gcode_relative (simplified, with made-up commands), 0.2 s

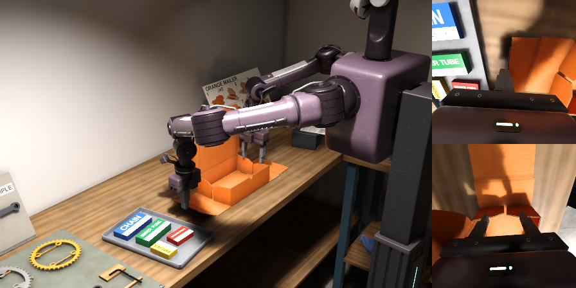R 535 -48 930, 1 0 -100, -99 -12 -1, 69. L 493 346 900, 0 2 -100, 10 -100 -2, 0. Base. Camera -601 1311 1770, 64 -65 -41, -71 -70 1

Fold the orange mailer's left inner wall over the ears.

T1 G91 G1 X0.0 Y0.0 Z0.0 A0.0 B0.0 C0.0 S64.8
T2 G91 G1 X-0.5 Y1.7 Z4.5
